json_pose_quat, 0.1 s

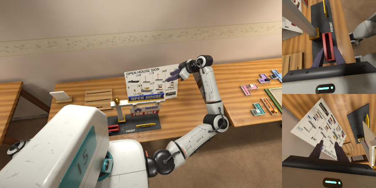R 532 -420 314, 34 40 -85, -76 65 0, 50. L 314 35 69, 13 -54 -83, -99 0 -16, 38. Base. Camera 34 -135 1008, 49 -9 -87, -15 -99 2
{"right": {"position": [0.532, -0.420, 0.314], "rotation": [0.245, -0.401, 0.876, 0.114], "gripper": 0.050}, "left": {"position": [0.314, 0.035, 0.069], "rotation": [0.147, 0.660, -0.693, 0.252], "gripper": 0.038}, "base": [0.000, 0.000, 0.000]}

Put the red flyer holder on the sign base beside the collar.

{"left": {"position": [0.313, 0.036, 0.066], "rotation": [0.147, 0.660, -0.692, 0.253], "gripper": 0.031}}
